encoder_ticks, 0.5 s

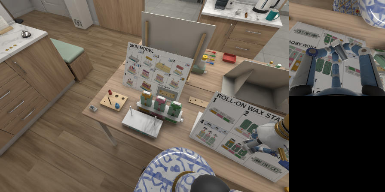R joints -53 -21 -73 131 -24 60 -75, 303 -154 202, -3 0 -100, 35 94 -1, 17, tips 0 -14 144, 24 13 147, -9 0 142. Torso joints 577. Base. Camera 6 181 731, 53 24 -81, 41 -91 0
1444,1805,1214,3533,1773,2728,1193,17,0,-14,144,24,13,147,-9,0,142,577,0,0,2048

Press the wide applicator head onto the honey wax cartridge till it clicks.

1359,1843,1388,3578,1860,2713,1255,2,0,-7,139,4,-2,136,2,3,137,577,0,0,2048
